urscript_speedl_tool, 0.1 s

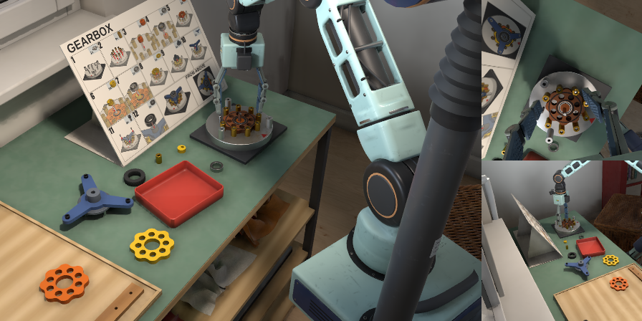R 27 835 1233, -1 100 -1, 99 1 11, 87. Base. Camera 903, 2 63 77, 100 -4 0

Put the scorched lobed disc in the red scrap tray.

speedl(in_tool([0.001, 0.000, 0.031, 0.00, 0.00, 0.00]), a=5)
rq_move(95)
set_base([0.000, 0.000, 0.00])
